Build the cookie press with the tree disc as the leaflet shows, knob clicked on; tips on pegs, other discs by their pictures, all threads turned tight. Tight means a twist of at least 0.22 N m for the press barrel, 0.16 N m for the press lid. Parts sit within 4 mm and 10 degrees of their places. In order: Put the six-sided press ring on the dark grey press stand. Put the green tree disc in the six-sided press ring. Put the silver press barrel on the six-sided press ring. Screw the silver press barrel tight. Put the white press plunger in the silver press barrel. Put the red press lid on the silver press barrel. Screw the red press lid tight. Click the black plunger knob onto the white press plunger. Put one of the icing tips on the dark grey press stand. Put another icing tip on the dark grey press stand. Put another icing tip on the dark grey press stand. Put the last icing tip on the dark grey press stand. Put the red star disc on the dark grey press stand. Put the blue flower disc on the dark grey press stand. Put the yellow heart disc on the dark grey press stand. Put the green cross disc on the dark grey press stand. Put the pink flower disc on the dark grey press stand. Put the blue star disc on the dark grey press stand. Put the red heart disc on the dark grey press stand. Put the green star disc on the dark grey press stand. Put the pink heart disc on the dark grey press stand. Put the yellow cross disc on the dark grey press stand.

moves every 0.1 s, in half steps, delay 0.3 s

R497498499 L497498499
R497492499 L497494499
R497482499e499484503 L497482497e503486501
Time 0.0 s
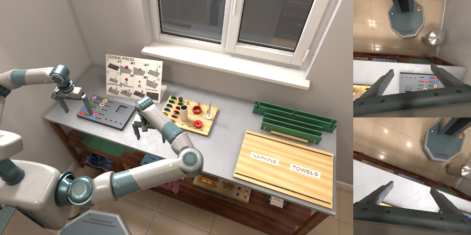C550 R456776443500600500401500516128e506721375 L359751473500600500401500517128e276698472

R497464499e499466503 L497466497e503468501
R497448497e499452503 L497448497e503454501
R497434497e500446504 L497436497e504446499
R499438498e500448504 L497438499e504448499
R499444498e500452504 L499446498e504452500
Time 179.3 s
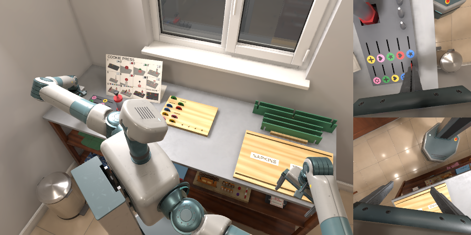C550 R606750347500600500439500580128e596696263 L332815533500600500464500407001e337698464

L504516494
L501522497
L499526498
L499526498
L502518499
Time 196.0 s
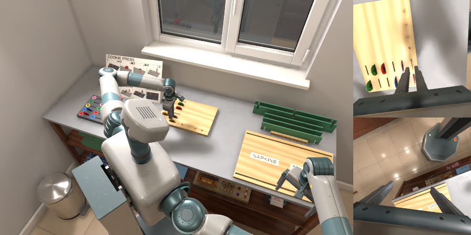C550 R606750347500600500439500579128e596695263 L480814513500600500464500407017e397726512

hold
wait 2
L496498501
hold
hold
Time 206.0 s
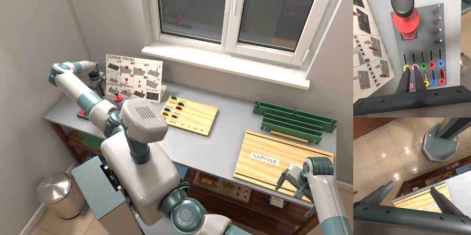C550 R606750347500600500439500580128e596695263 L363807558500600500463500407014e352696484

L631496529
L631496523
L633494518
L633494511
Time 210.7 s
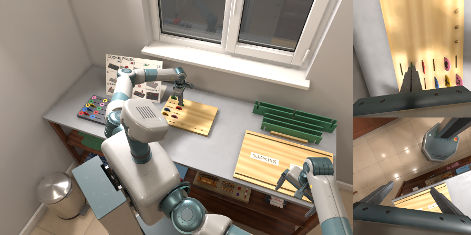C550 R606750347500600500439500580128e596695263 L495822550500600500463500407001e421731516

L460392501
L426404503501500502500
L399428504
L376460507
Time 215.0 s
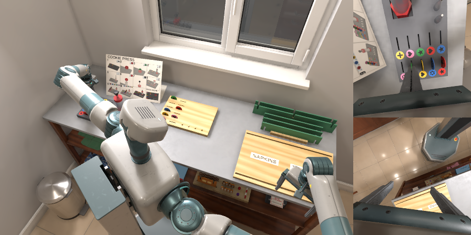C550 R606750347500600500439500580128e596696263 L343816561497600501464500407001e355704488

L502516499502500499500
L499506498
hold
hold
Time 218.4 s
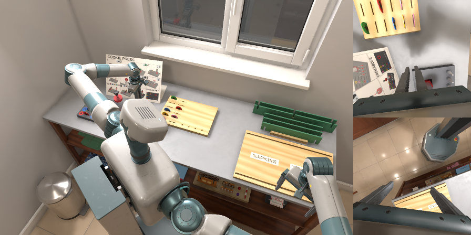C550 R606750347500600500439500580128e596696263 L431805540498600501463500407017e366706497

L608498429
L596516438
L577536449499502498500
L547552467e547526523
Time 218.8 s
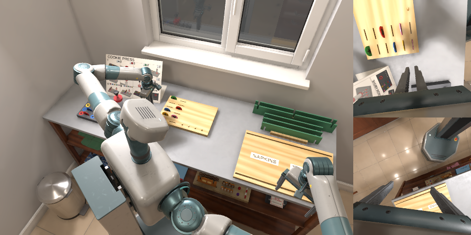C550 R606750347500600500439500580128e596696263 L448804529499600501463500407017e373710502

L523556483e534518515
L506538493499500498500
L501518497
hold
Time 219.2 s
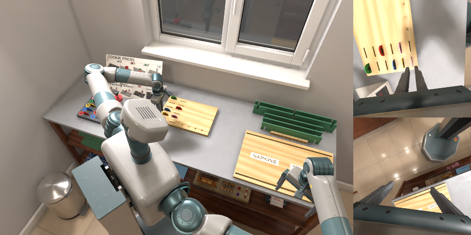C550 R606750347500600500439500579128e596695263 L463810520499600501463500407017e383716508

hold
hold
hold
hold
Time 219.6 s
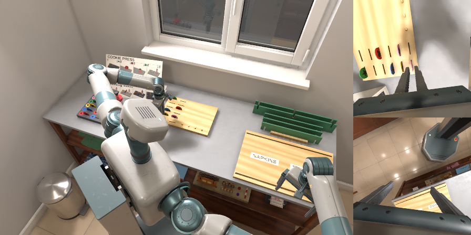C550 R606750347500600500439500580128e596695263 L464815519500600500463500407017e385717508

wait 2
L499514498
L499532498
L499542498
L499538498
L498522501
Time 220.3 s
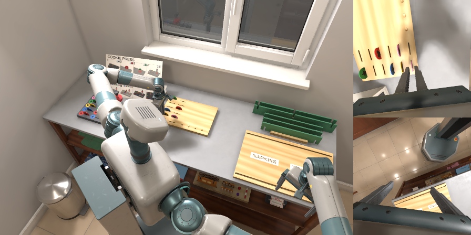C550 R606750346500600500439500580128e596695263 L464817519500600500463500407017e386718509

hold
L499500498
hold
L499500498500500500483
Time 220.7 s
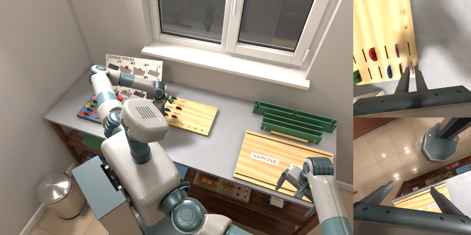C550 R606750347500600500439500580128e596695263 L464822519500600500463500407017e387719509

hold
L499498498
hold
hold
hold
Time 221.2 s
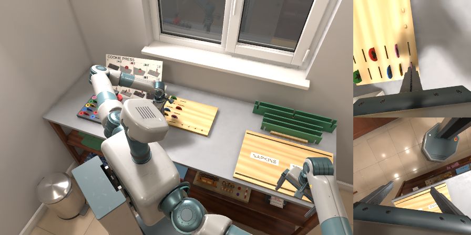C550 R606750347500600500439500580128e596695263 L464822519500600500463500407002e387719509

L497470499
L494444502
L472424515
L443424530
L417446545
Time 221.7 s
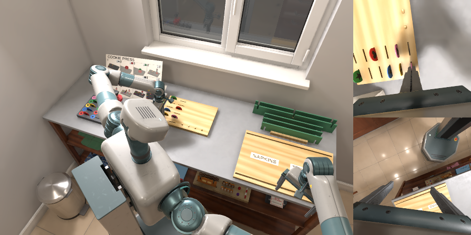C550 R606750347500600500439500580128e596695263 L464818519500600500463500407002e386718509

L399470556
L391488563
L388492564
L388494564
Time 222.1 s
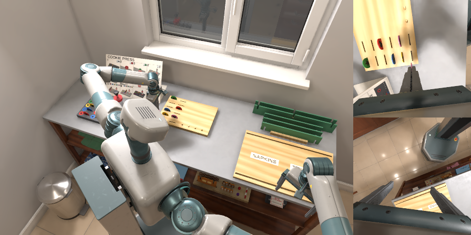C550 R606750346500600500439500579128e596695263 L452808526500600500463500407001e375711503

L387492563
L387492563
L387492563501498502500e467484474
L388492564e475492480
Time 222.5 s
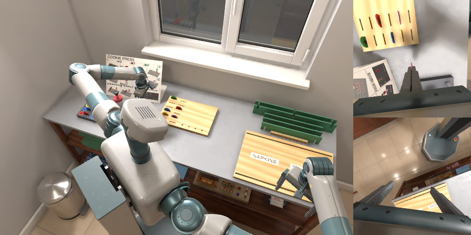C550 R606750347500600500439500580128e596695263 L434807537500600500463500407001e367707498

L389492562e478494481
L386494561
L385494559
L385494557
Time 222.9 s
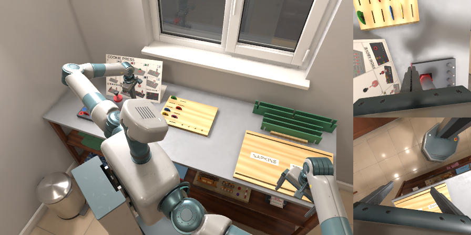C550 R606750347500600500439500580128e596695263 L412806550500600499464499407001e360703492

L383492553
L382490550
L380492546
L378492538
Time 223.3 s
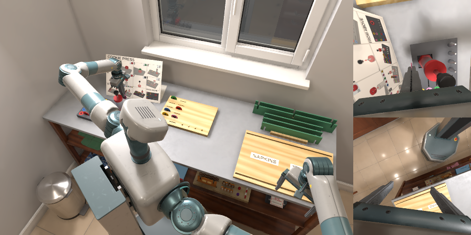C550 R606750347500600500439500580128e596695263 L394806559500600499464499407001e359702491

L377492530
L373492521e497512499
L375496514
L391516507
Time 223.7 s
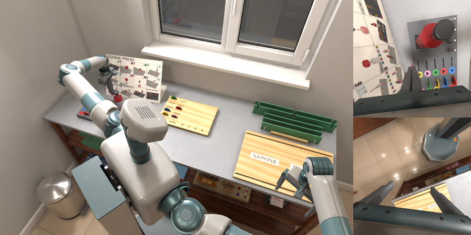C550 R606750347500600500439500580128e596695263 L370805568500600499464499407001e359702491

L413536503
L447550501
L473552502
L489536500
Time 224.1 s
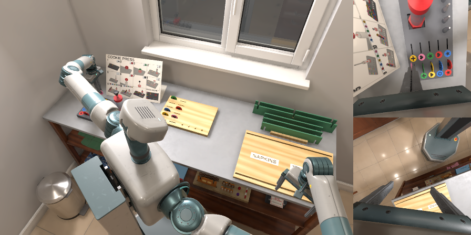C550 R606750347500600500439500580128e596695263 L352806570500600500464500407001e359705492

hold
hold
hold
L499498498501500502500
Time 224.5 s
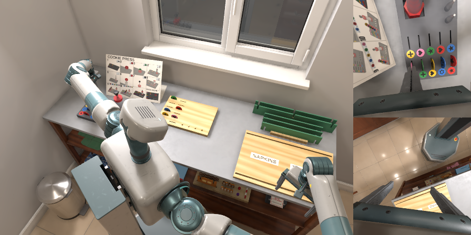C550 R606750347500600500439500580128e596695263 L347815570500600500464500407001e364709496

hold
L501498497
hold
hold
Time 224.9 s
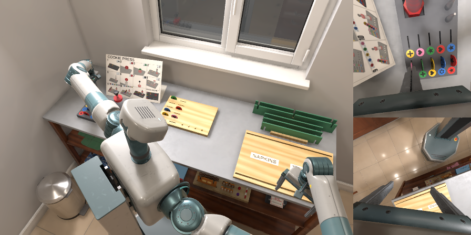C550 R606750347500600500439500580128e596695263 L346815570499600500464500407001e365709496

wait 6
L499500498502500499500
L499506498
L499514496
L501522497502500499500
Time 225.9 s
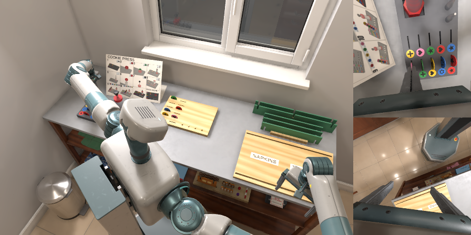C550 R606750347500600500439500580128e596695263 L346815570499600500464500407001e364709496

L499526498
L499526498
L499516498
hold
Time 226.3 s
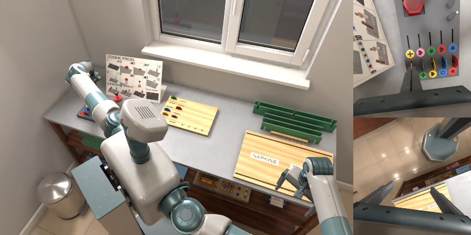C550 R606750347500600500439500580128e596695263 L346817570499600501464501407001e365710497

hold
hold
L499498498500500500513
hold
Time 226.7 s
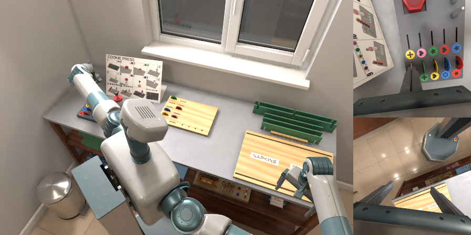C550 R606750347500600500439500580128e596695263 L346821570499600501464501407001e367712498

hold
hold
hold
hold
hold
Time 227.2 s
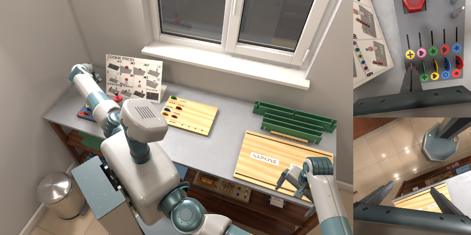C550 R606750347500600500439500580128e596695263 L346821570499600501464501407001e367712498

hold
L501468497
L505440496
L529420493
L558420490
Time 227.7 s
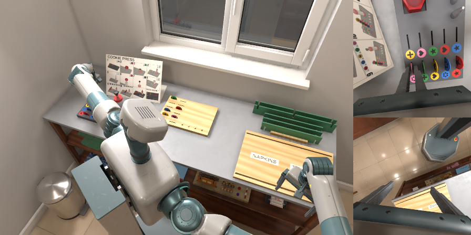C550 R606750347500600500439500580128e596695263 L346821570499600501464501407014e367711498

L593442490
L614468491
L627488490499500498500
L629494489
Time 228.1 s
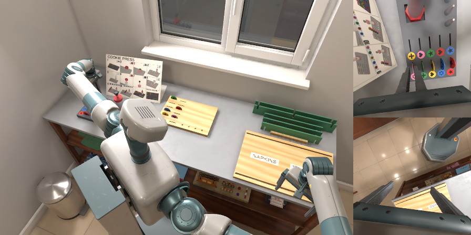C550 R606750346500600500439500580128e596695263 L353808569499600501464501407014e359704491

L629494485
L628494481e512514515
L629494478
L629494478
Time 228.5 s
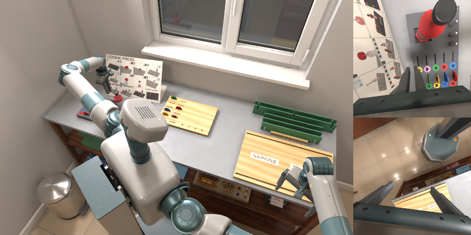C550 R606750347500600500439500580128e596695263 L372806568499600501464501407014e359703491

L627494475
L626494471499502498503
L626496467
L623496464
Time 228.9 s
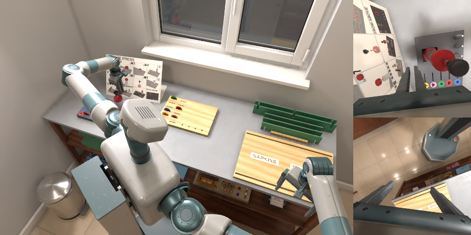C550 R606750347500600500439500580128e596695263 L398805565499600501464501407014e363705495

L624494459
L622494455
L621494452
L619496448
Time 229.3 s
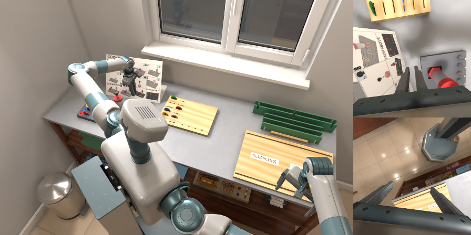C550 R606750347500600500439500580128e596695263 L418805560500600501463501407017e367707498

L619494446
L617494447
L616494445
L614500446e573522534
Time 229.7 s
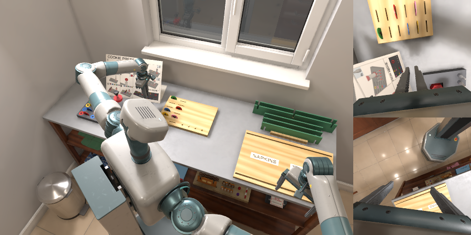C550 R606750347500600500439500580128e596695263 L440805552500600501463501407017e375710503

L599518451
L579536461
L548552475497500499500
L523554487
